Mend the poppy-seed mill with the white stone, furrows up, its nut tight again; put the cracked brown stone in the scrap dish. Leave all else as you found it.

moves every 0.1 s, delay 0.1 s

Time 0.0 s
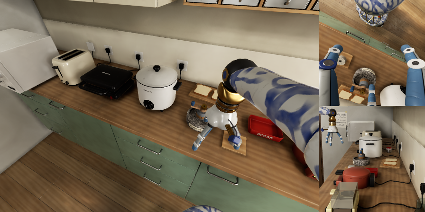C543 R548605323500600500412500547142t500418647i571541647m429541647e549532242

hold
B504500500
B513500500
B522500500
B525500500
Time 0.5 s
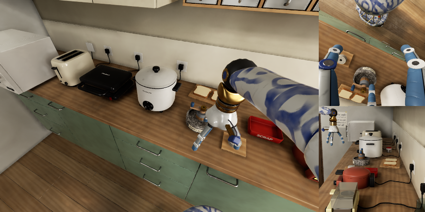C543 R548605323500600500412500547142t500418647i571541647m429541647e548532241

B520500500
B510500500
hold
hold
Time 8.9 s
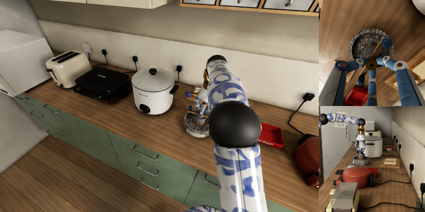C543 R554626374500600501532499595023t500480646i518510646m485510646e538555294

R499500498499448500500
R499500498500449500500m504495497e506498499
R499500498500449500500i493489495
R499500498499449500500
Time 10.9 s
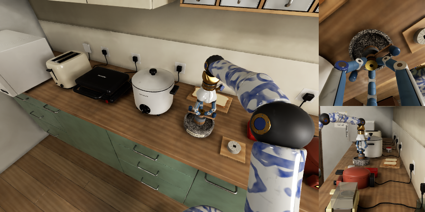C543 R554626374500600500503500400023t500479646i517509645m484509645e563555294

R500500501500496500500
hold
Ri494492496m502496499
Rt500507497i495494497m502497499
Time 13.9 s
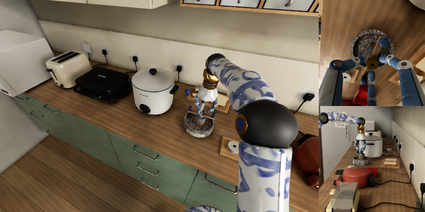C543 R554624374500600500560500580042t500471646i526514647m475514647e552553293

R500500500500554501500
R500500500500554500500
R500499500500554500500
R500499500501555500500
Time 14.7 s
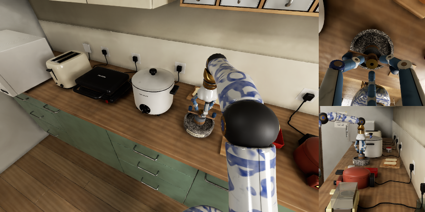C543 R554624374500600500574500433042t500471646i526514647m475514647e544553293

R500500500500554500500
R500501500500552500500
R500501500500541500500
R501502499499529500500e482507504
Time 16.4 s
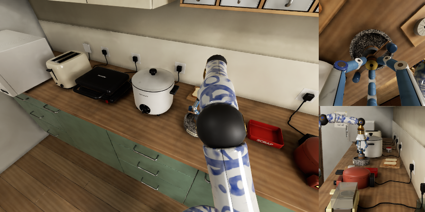C543 R553626374500600500484500401028t500478647i519511647m481511647e533557295

R500500500500460500500t500510495i487492493m513493493
R500500500500451500500
R500499500500447500500t500510495i487490492m514493493
R500499500500446500500t500512495i485489491m516492492
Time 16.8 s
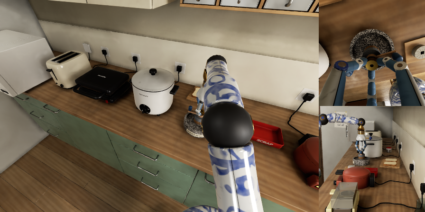C543 R553626374500600500539500408023t500480645i516511645m483509645e536556295

R500499500500446500500t500513494i483487489m518491490
R500499500501447500500
R500499500501447500500m518492490
R499499500500446500500i484487490e506499499
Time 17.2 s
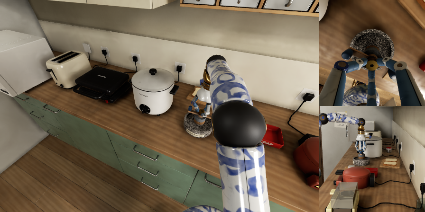C543 R554626374500600500594500466023t500480645i516511645m483509645e540554294

R499499500500446500500
R499499500500447500500
R499499500500447500500
R499499500500446500500
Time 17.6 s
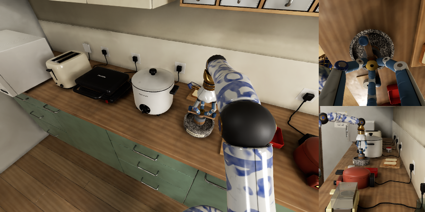C543 R554626374500600500589500545023t500480645i516511645m484510645e544553293

R499499500500446500500
R499499499500447500500
R499499499500447500500
R499499499500446500500
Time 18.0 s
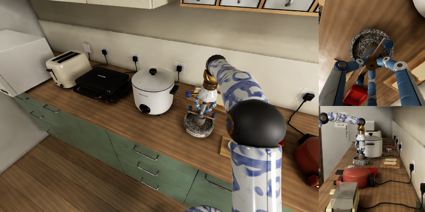C543 R554626374500600500528500596023t500480645i516511645m484510645e548553293

R499499499499446500500i484486489
R499499499499447499500
R499499498500447500500
R500499498500446500500
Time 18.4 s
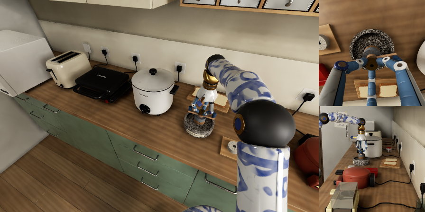C543 R554625375500600500449500586023t500480645i516510645m484509645e552553293

R500499498499447500500
R500499498499447500500
R500499498500446500500
R501500498500446500500
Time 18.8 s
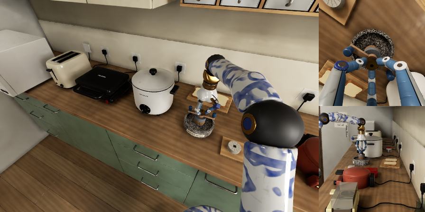C543 R554625375500600500402500522023t500480645i516510645m484509645e556553293

R501500499500447499500
R501499499499447499500e505501500
R502499499499447500500
R502500499499447500500i485486490m518493491
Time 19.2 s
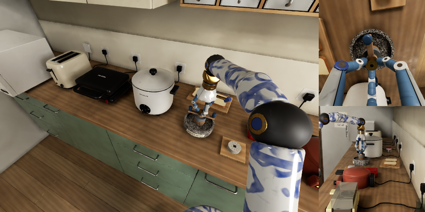C543 R554625375500600500417500444023t500480645i516510645m484509645e559554293

R502500499500447500500
R502500500500449500500
R502500500500459500500
R501501500499471500500e519509503
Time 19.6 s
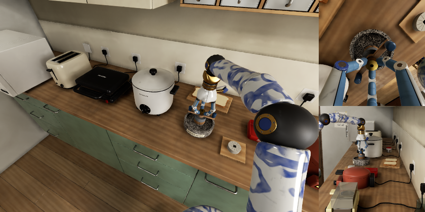C543 R554625375500600500483500401023t500480645i517510645m484510645e563555293

R501500500500481499500e528513504
R502500501500491500500
hold
Rm516491491
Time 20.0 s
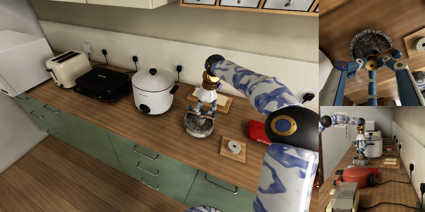C543 R554625374500600500514500401023t500480645i517510645m484510645e571558294

hold
R501500500t500507497i491492495m509495496
R500500500t500501500i499499500m501500500
R500500500500502500500t500499500i501500500m500501500
R500499500t500499500i501501500m499501500
R500499500500505500500t500498499i501501499m499501499
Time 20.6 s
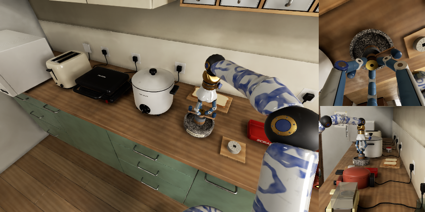C543 R554625374500600500513500401026t500479646i519511646m483511646e571558294

R500499500500512500500t500498500i502501500m498501500
R500499500500524500500t500494500i505503500m493504500
R500499500501539500500t500494501i506503501m493503501
R500499499501550500500t500495501
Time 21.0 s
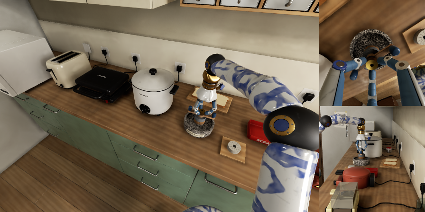C543 R554625374500600500493500400032t500476645i521512646m480512645e570558294

R499499499500554500500m497501501
R499499500500554500500i501501500
R500499500500554500500t500499500i501501500
R500500499500554500500m499500500
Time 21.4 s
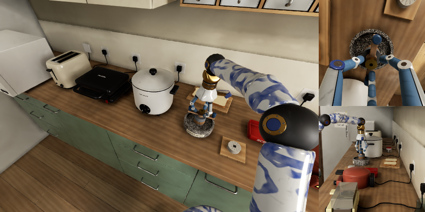C543 R553624374500600500424500435042t500471646i525514646m475515646e566555293

R500500500500555500500
R500499500500554500500
R500499500501554500500
R500500500501554500500
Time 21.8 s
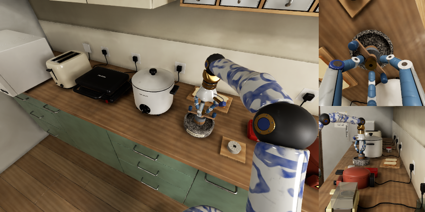C543 R553624374500600500401500512044t500470646i526515646m474515646e561554293

R500500500500555500500
R500499500500554501500
R500499500500554500500
R500500499500555500500
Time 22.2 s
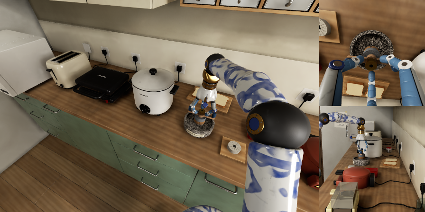C543 R553624374500600500442500581044t500470646i526515646m474515646e557553293

R500500500500554500500
R500499500501554500500
R500500500501554500500
R500500499500554500500
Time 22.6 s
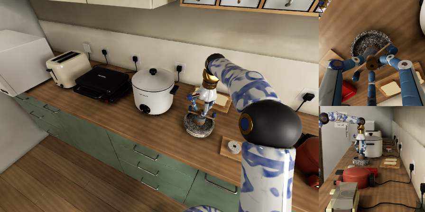C543 R553624374500600500521500598044t500470646i526515646m474515646e553553293

R501500500500554501500
R501500500500554501500
R500500500500554500500
R500499500500555500500
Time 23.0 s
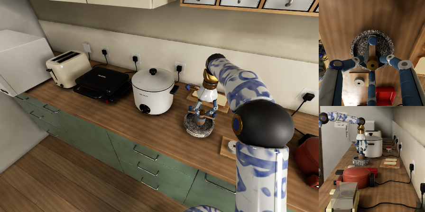C543 R553624374500600500586500551044t500470646i526515646m474515646e550553293

R500499500500555500500
R500500500500554500500
R500500500500554500500
R500500499500554500500
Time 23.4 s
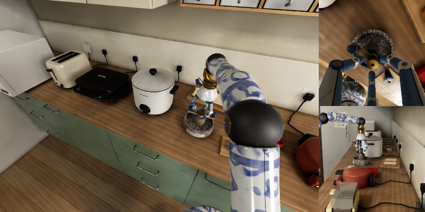C543 R553624374500600500595500470044t500470646i526515646m474515646e546553293

R500500499500554500500
R500500500500554500500
R500500500500554500500
R500501500500548500500
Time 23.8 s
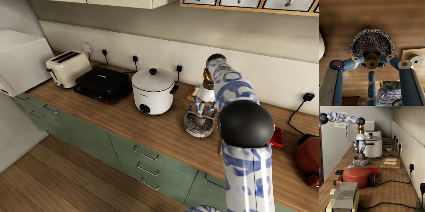C543 R553624374500600500543500409044t500470646i526515646m474515646e542554293

R500501500500536500500e490503502
R501502500500526500500e475510506
R501500500500515500500e474511506
hold
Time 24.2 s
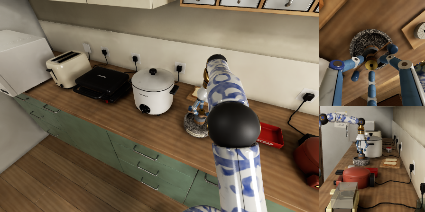C543 R553625374500600500485500401044t500470646i526515646m474515646e535556295

R501499500500501500500
hold
Rt500501500i499499500m501499500
Rt500507500i494497500m506497500
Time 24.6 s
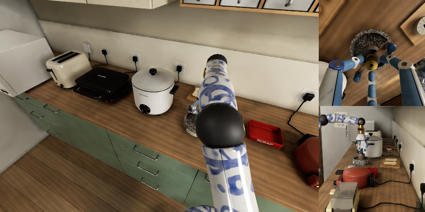C543 R553625374500600500481500402044t500470646i526515646m474515646e532557295

R500500499500499500500t500503500i498499500m502499500
Rt500506498i492496497m508496497
R500500500500499500500t500502500i498499500m503499500
Rt500503501i497498501m503498501
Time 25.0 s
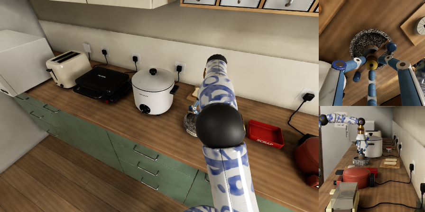C543 R553625374500600500481500402034t500475646i522513646m478512646e532557295

R500500500500499500500t500502501m501499501
Rt500504500i497498500m502498500
R500500500500498500500t500505498i493496497m507496497
R500500500500488500500t500509496i489493494m511494494
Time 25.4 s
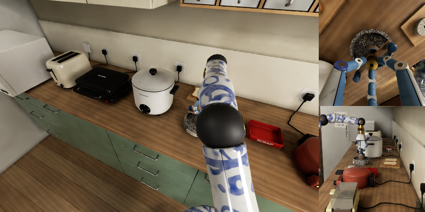C543 R553625374500600500483500402028t500477647i519511647m481511646e532557295

R500500499500475500500t500507496i491494495m508496496
R500499499500463500500t500508496i490493494m509495495
R500499500500453499500t500510495i488492493m511494494
R500499500500448500500t500512495i486491493m514494493
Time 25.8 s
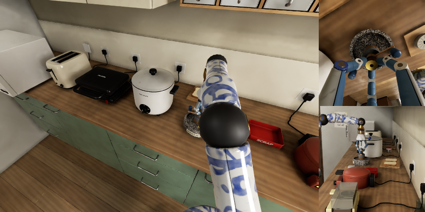C543 R553625374500600500518500402024t500478646i518511646m484508645e534556295

R500498500500446500500t500513494i484490491m515492492
R500499500501446500500t500515493i482488489m517491490
R500499499501447500500
R500498500500447500500m518491490
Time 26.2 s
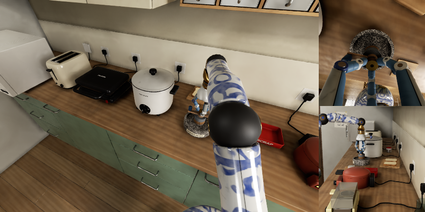C543 R554625374500600500583500445023t500480645i517511645m484508645e539555294

R500499500500446500500i483487490
R500499500500446500500
R499499500500447500500
R499499500500447500500
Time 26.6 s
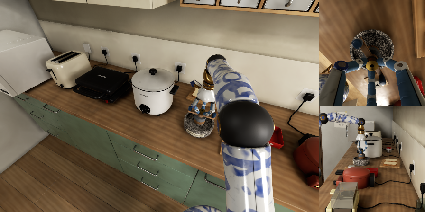C543 R554625374500600500597500523023t500480645i517511645m484508645e543554294

R499499500500447500500e505499499
R499499500500447500500
R499499499500446500500
R499499499500446500500
